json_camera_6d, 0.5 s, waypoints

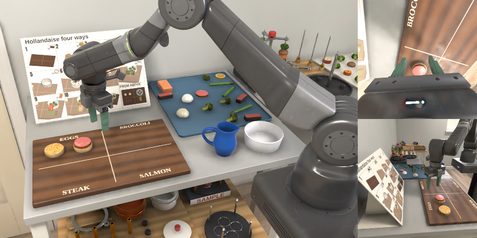R -252 12 1080, -3 83 55, 67 42 -61, 59. Base. Camera 696, 3 -83 -55
{"arm": {"position": [-0.252, 0.012, 1.080], "rotation": [0.741, -0.353, 0.571, 0.671, 0.423, -0.609], "gripper": 0.059}, "base": [0.000, 0.000, 0.000]}

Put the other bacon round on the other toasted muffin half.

{"arm": {"position": [-0.128, -0.050, 1.177], "rotation": [0.741, -0.354, 0.570, 0.671, 0.423, -0.609], "gripper": 0.059}, "base": [0.000, 0.000, 0.000]}
